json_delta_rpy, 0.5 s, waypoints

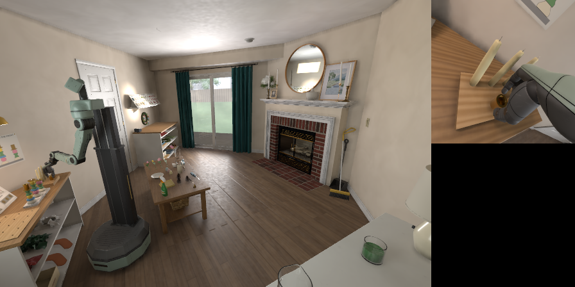R -34 -679 76, 0 0 -100, -2 -100 0, 27, tips 19 24 148, 20 88 150, 8 52 90, -14 49 80. Base. Camera 1353 1292 853, -94 -16 -29, -15 99 -4

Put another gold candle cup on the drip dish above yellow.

{"arm": {"position": {"x": -0.1, "y": 0.8, "z": -10.6}, "rotation": {"roll": -0.1, "pitch": 0.0, "yaw": 0.0}, "thumb": {"thumb_x": 0.1, "thumb_y": -0.2, "thumb_z": 0.0}, "index": {"index_x": -0.7, "index_y": -0.1, "index_z": -0.1}, "middle": {"middle_x": -0.1, "middle_y": 0.0, "middle_z": 0.1}, "ring": {"ring_x": 0.0, "ring_y": 0.0, "ring_z": 0.1}}, "base": {"forward": 0.0, "left": 0.1, "turn_left": 0.0}}
